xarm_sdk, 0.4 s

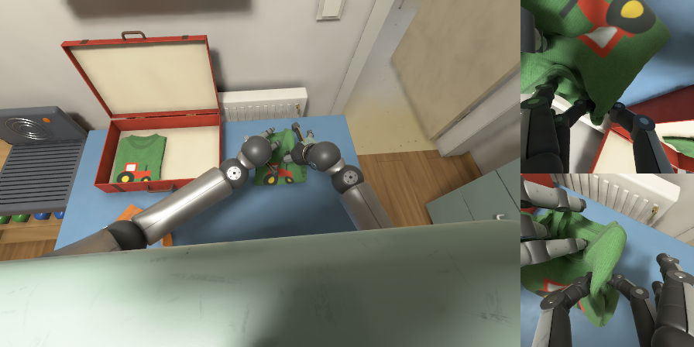R 531 -159 116, 59 13 -79, 44 -88 18, 6, tips 0 -25 145, 23 78 145, 0 -1 145, -23 77 145. L 539 -27 116, 53 -2 -85, -45 84 -31, 3, tips 0 1 143, 23 -78 145, 0 -19 146, -23 -86 142. Base. Head -5 64. Camera 115 -6 804, 44 -4 -90, -8 -100 0
right.set_servo_cartesian([530.5, -158.6, 115.8, 167.3, -35.5, 33.9])
right.set_gripper_position(43)
right.move_thumb(0.0, -25.0, 144.7)
right.move_index(23.0, 77.9, 145.2)
right.move_middle(0.0, -0.9, 145.4)
right.move_ring(-23.0, 77.3, 145.4)
left.set_servo_cartesian([539.0, -26.8, 116.2, -160.1, 26.0, -143.0])
left.set_gripper_position(20)
left.move_thumb(0.0, 1.3, 143.2)
left.move_index(23.0, -77.6, 145.2)
left.move_middle(0.0, -19.5, 145.7)
left.move_ring(-23.0, -86.5, 141.6)
base.move(0.0, 0.0, 0.0)
head.move(-4.7, 63.9)

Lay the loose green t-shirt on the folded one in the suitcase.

right.set_servo_cartesian([531.1, -158.5, 121.5, 166.6, -36.2, 34.3])
right.set_gripper_position(1)
right.move_thumb(0.0, -18.8, 142.9)
right.move_index(23.0, 77.4, 145.3)
right.move_middle(0.0, -8.2, 142.0)
right.move_ring(-23.0, 77.5, 145.0)
left.set_servo_cartesian([539.4, -26.1, 121.9, -159.6, 26.6, -142.8])
left.set_gripper_position(0)
left.move_thumb(0.0, -9.4, 137.1)
left.move_index(23.0, -77.5, 145.3)
left.move_middle(0.0, 1.7, 137.4)
left.move_ring(-23.0, -86.7, 141.5)
base.move(0.1, 0.0, 0.0)
